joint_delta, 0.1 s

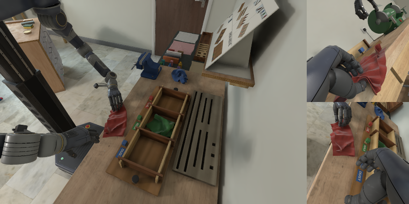R joints 55 79 -87 72 112 -74 -69, 520 -244 168, 0 0 -100, 17 99 0, 69, tips 15 5 124, 21 89 125, 4 89 125, -13 90 122, -27 88 109. L joints 93 29 -121 81 139 -34 -120, 446 68 13, 44 -56 -70, -43 55 -71, 16, tips 15 -31 124, 21 -61 125, 4 -63 126, -12 -62 122, -28 -64 109. Torso joints 695. Base. Camera 866 -402 720, -23 64 -74, 94 35 1

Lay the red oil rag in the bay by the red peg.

R500500500500500500500501t500500500i500500500m500499500r500499500l499504499 L504502496503500501501493t500497500i500505500m500505500r500505500l500505500 B500500500
